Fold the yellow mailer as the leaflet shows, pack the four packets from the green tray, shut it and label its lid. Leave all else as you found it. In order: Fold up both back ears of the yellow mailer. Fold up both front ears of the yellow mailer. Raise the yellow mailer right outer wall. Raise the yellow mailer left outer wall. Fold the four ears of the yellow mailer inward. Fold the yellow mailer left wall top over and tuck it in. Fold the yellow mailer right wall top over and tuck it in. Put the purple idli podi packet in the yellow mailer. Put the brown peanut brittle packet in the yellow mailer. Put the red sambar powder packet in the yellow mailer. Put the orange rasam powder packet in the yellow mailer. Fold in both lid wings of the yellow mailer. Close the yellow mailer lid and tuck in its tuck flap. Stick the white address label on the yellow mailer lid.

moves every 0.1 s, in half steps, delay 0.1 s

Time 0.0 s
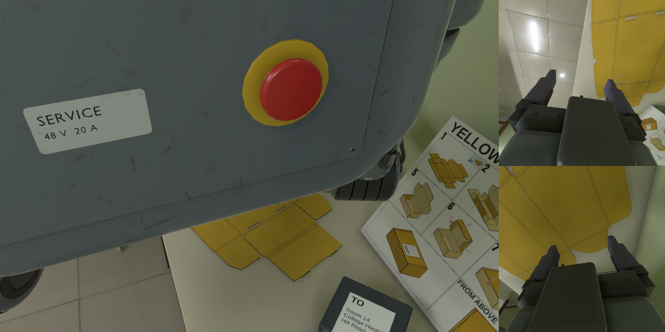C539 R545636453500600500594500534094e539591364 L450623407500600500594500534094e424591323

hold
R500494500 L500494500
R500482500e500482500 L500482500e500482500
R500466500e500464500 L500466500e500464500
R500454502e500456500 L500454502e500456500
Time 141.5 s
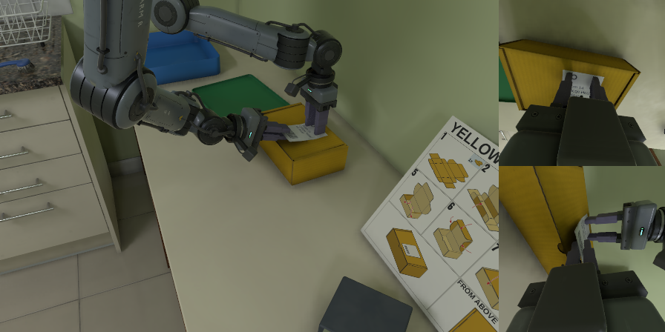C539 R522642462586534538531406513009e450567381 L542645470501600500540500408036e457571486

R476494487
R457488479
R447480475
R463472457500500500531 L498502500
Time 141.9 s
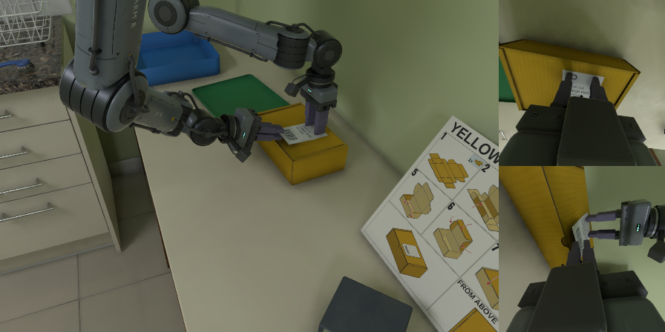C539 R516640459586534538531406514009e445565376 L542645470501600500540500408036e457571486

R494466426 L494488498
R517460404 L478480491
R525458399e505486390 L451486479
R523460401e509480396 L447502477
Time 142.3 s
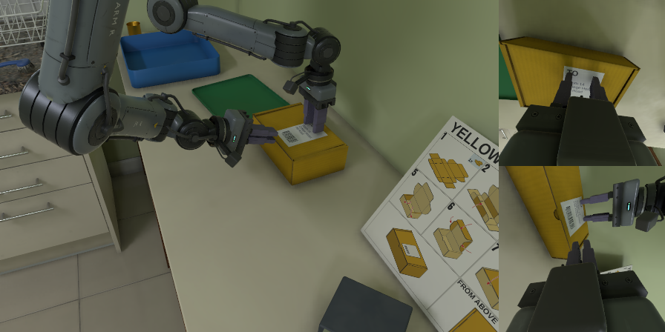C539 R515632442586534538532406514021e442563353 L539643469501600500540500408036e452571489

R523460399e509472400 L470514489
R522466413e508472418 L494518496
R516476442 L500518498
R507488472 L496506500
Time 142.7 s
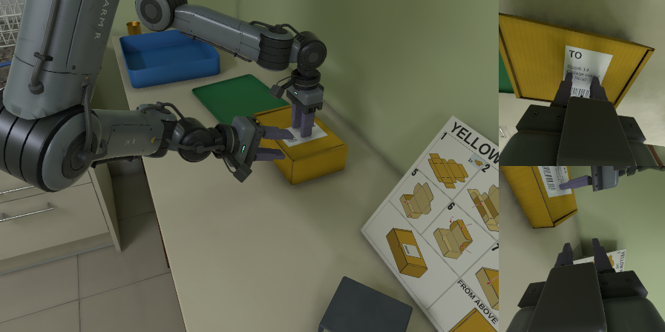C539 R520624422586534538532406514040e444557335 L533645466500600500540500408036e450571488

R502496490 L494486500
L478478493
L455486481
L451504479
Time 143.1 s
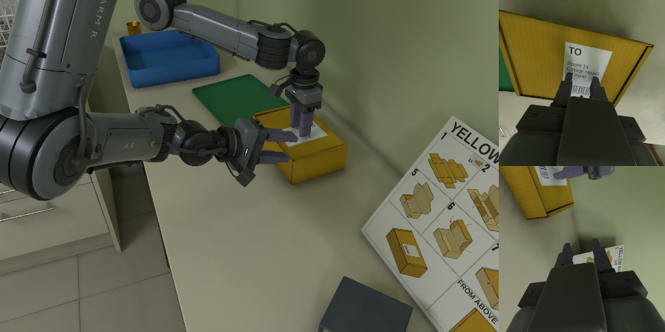C539 R520623420586534538531406513040e444557334 L530643465500600500540500408036e446570492

L472516489
L492520496
L500518498
L500514500
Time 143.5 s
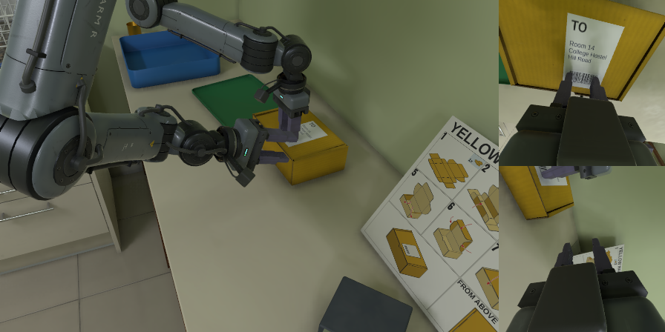C539 R520623420586534538531406513040e444557334 L524646463500600500540500408036e443570490

hold
hold
L500464504
L496420514
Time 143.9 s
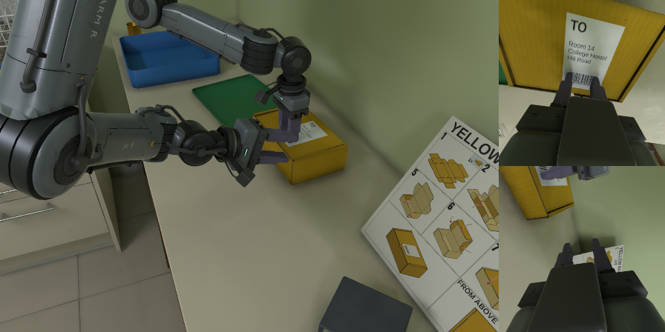C539 R520623420586534538531406514040e444557334 L524643463500600500540500408036e444570493

L483412542
L470430569
L460446585
L458454593
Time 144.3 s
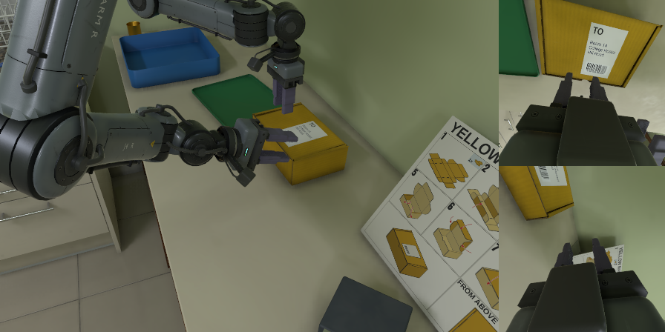C539 R520623420586534538531406513040e444557334 L518627476500600500540500408036e437567506

L458458595e438476514
L460462591
L472470569
L481482543
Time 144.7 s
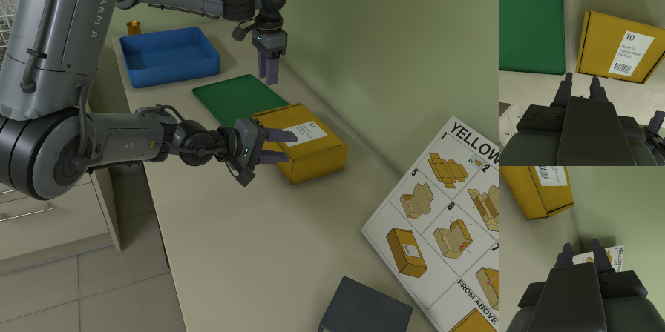C539 R520623420586534538531406513040e444557334 L510619495500600500540499408036e424562506

L493492520
hold
hold
hold
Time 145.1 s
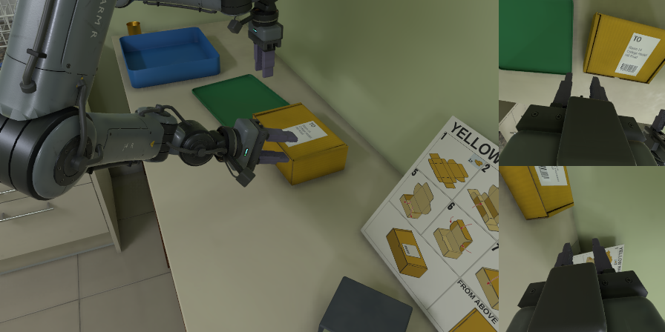C539 R520623420586534538531406513040e444557334 L509618497500600500540500408036e423562506

hold
hold
hold
hold
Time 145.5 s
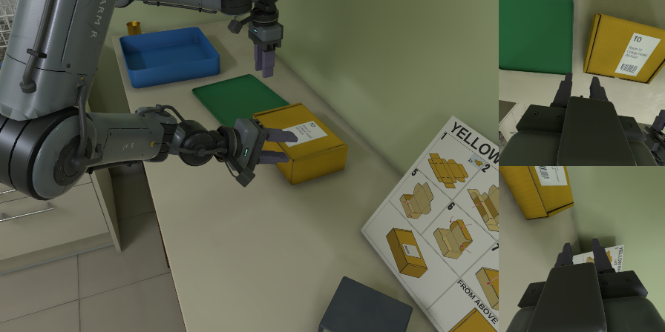C539 R520623420586534538531406513040e444557334 L509618497500600500540500408036e423562506

hold
hold
hold
hold
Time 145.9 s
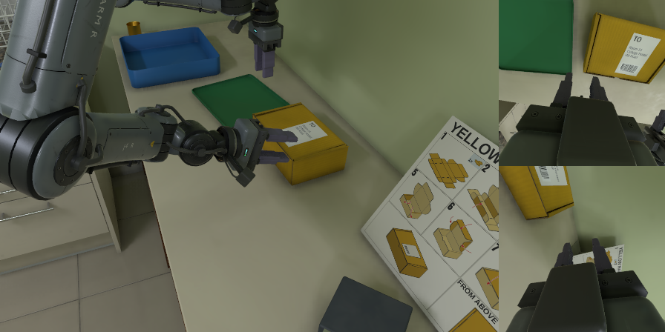C539 R520623420586534538531406513040e444557334 L509618497500600500540500408036e423562506

done
